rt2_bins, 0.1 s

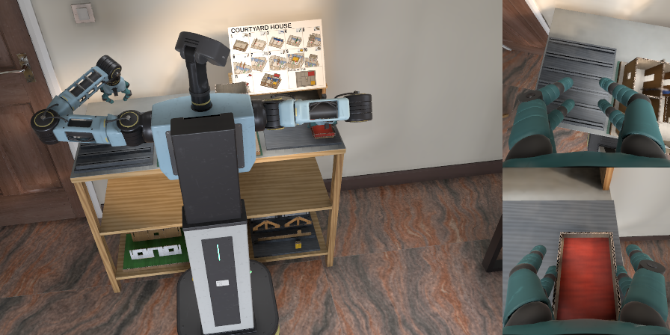R 427 -493 52, 71 -2 -71, -3 -100 0, 112, tips 19 -64 131, 19 64 131, -19 53 134, -19 -53 134. L 450 338 261, 52 9 -85, 18 -98 0, 35, tips 19 26 131, 19 -26 131, -19 -26 131, -19 26 131. Base. Camera -1292 -37 1307, 76 -6 -65, -12 -99 -4

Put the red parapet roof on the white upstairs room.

0 128 128 135 127 127 127 1 128 128 128 128 128 128 128 128 128 128 128 128 128 128 128 128 128 128 173 128 128 128 128 128 128 128 128 128 128 128 128 128 128 128
